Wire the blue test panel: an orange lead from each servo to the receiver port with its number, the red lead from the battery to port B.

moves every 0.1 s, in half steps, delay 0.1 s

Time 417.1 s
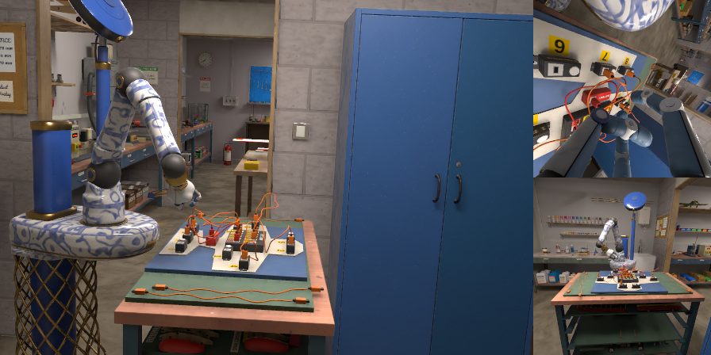C508 R435589672498566575527428564033t500528602i520511646m480511647e394492665

R518494408468518556500
R516502405466520556500e555528489
R517512404463522553500
R519516402462522551500
R519522402459522551500
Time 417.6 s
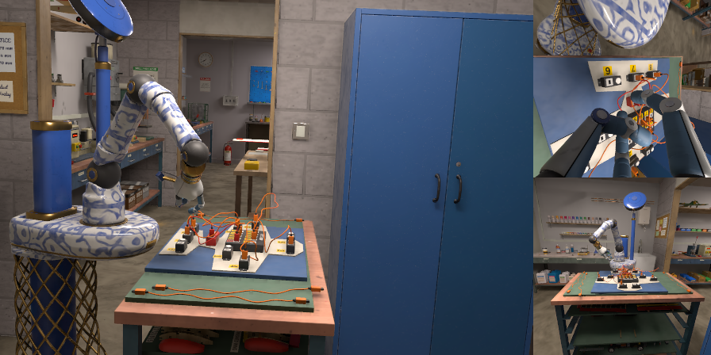C508 R438588649477578558563467570033t500528602i520511646m480511647e404497662

R517526404457524548500
R517526404454524545500
R517526404453524543500
R516528402450522543500
R516530405447522540500
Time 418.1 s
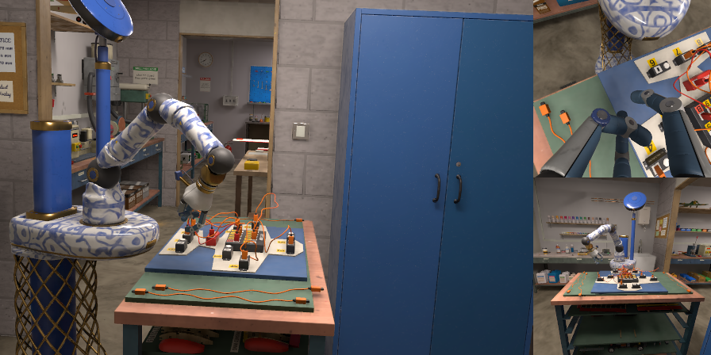C508 R442594620450580532580529553033t500528602i520511646m480511647e424517655

R515532408445522534500
R513538415446522528500
R511550427450518525500
R508560440455514521500
R503566456465510518500
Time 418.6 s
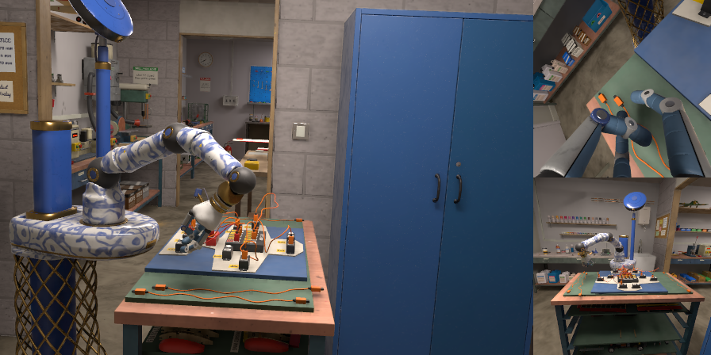C508 R445604597432573508573566515033t500528602i520511646m480511647e435540649

R497566471474508516500e520574496
R493562485484504513500
R493552495493502511500
R494534499
R494520499500500503500
